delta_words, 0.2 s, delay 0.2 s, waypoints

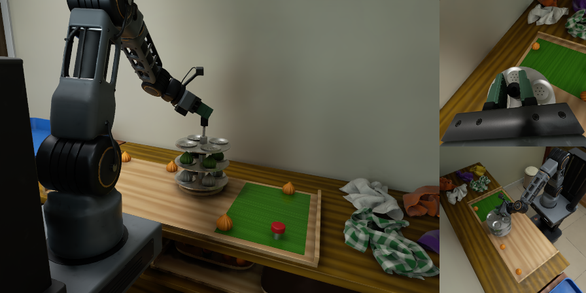R -34 186 958, 81 50 30, 34 -1 -94, 23. Base. Camera 466, 2 30 95, 100 -7 0

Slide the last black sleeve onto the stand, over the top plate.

R down 15 close 23 B500500499
